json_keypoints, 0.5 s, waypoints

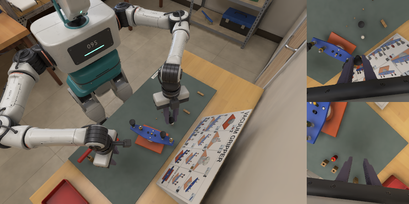R 519 -210 98, 0 0 -100, 64 -77 0, 36. L 573 72 166, 18 -9 -98, 40 92 -1, 26. Base. Camera 774 -196 863, -39 33 -86, 67 74 -2
{"right": {"points": [518.5, -209.6, 218.0, 501.0, -188.3, 97.9, 536.8, -231.1, 98.1]}, "left": {"points": [551.9, 82.6, 284.0, 582.6, 93.3, 166.2, 564.3, 51.3, 166.6]}, "base": [0.0, 0.0, 0.000]}

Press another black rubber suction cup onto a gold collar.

{"right": {"points": [518.5, -209.8, 217.9, 501.0, -188.3, 97.9, 536.8, -231.1, 98.0]}, "left": {"points": [600.8, 27.7, 281.6, 627.1, 43.3, 164.2, 623.6, 7.3, 164.2]}}
